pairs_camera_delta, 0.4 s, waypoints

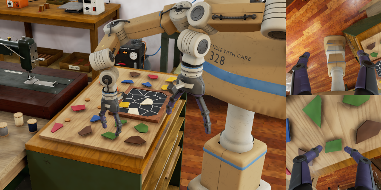R -131 138 1487, -2 89 46, 69 34 -64, 60, tips 0 -39 147, 0 38 147. L 132 72 1076, -1 89 45, -69 -33 64, 126, tips 0 75 146, 0 -74 147. Base. Camera 853, 1 -89 -45

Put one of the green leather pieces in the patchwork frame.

R: position x=-2 y=+22 z=+9 rotation rx=+0.0 ry=+1.0 rz=+0.8 grip=-1 thumb thumb_x=+0 thumb_y=+0 thumb_z=+0 index index_x=+0 index_y=+0 index_z=+0 | L: position x=+0 y=-1 z=+0 rotation rx=+0.0 ry=+0.0 rz=+0.1 | base forward=+0 left=+0 turn_left=+0.0
